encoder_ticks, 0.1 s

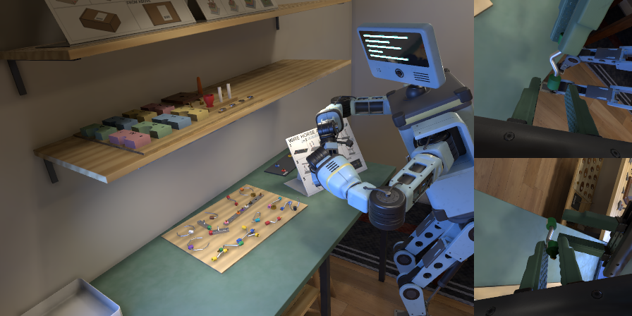R joints 110 17 -90 104 -80 44 -116, 401 136 225, -12 73 -68, -24 64 73, 15. L joints 90 62 -65 118 112 -79 -27, 389 193 203, -20 -54 -82, -95 -9 30, 32. Torso joints 436. Base. Camera 314 1473 916, 31 -86 -40, -95 -29 -12
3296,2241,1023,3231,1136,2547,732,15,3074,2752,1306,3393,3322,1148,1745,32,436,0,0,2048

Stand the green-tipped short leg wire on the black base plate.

3302,2264,1025,3215,1140,2562,729,0,3096,2706,1307,3314,3292,1089,1659,32,436,0,0,2048
